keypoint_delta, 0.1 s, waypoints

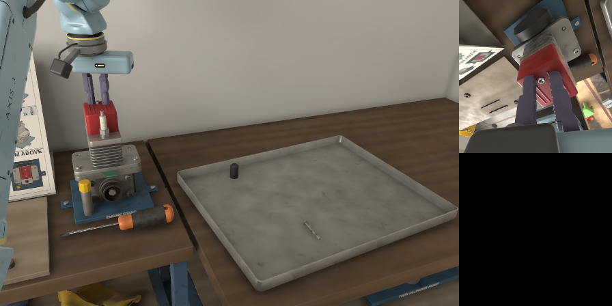R -249 301 759, 0 100 1, 100 0 2, 16. Base. Camera 507, 1 48 88, 100 -3 0

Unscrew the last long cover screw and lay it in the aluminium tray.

R502500506516500525484500475 B500500500
